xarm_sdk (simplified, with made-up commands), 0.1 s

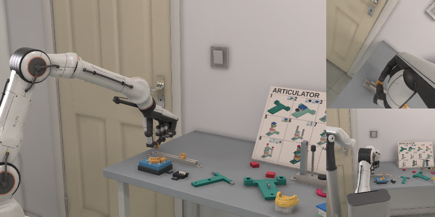R 688 -212 42, 3 0 -100, 99 -12 3, 1, tips 24 48 155, 26 78 157, 9 63 90, -14 59 80, -31 59 72. Base. Camera -1021 -1175 692, 85 47 -25, 47 -88 -2
arm.set_servo_cartesian([688.0, -211.8, 41.9, 178.1, 0.0, 83.1])
arm.set_gripper_position(6)
arm.move_thumb(24.1, 48.5, 155.0)
arm.move_index(26.1, 78.1, 157.2)
arm.move_middle(9.5, 63.2, 89.8)
arm.move_ring(-14.2, 59.4, 80.0)
arm.move_little(-31.0, 59.4, 72.4)
base.move(0.0, 0.0, 0.0)

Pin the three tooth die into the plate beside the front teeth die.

arm.set_servo_cartesian([687.8, -211.9, 49.9, 178.2, 0.0, 83.1])
arm.set_gripper_position(0)
arm.move_thumb(25.0, 54.8, 152.5)
arm.move_index(27.2, 72.3, 154.2)
arm.move_middle(9.5, 64.2, 88.8)
arm.move_ring(-14.2, 61.4, 79.0)
arm.move_little(-30.4, 59.4, 72.0)
